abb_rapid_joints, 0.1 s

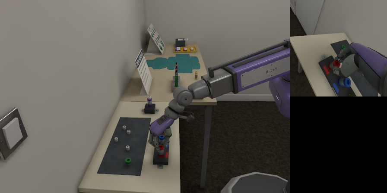R joints -28 77 72 9 -41 -14, 601 334 66, -1 0 -100, 80 60 -1, 19, tips 14 30 122, 24 64 123, 6 64 123, -8 29 65, -17 31 57. Torso joints 697. Base. Camera 423 1030 671, 28 -84 -46, -96 -29 -6
MoveAbsJ [-28.1,76.7,72.0,9.0,-40.9,-13.6], vmax, fine, tool0;
g_MoveTo 18.9;
Set_thumb [13.9,29.9,121.6];
Set_index [23.9,63.6,122.6];
Set_middle [5.9,63.9,122.6];
Set_ring [-7.8,28.9,64.6];
Set_little [-17.2,31.0,56.8];
Set_torso [697.3];
Set_base [0.0,0.0,0.0];

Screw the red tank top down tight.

MoveAbsJ [-33.5,76.4,69.3,-18.6,-42.9,31.4], vmax, fine, tool0;
g_MoveTo 4.0;
Set_thumb [16.2,43.4,117.4];
Set_index [22.4,57.0,121.5];
Set_middle [5.8,57.9,120.4];
Set_ring [-8.0,29.1,63.6];
Set_little [-16.7,31.1,57.4];
Set_base [0.1,-0.2,0.0];
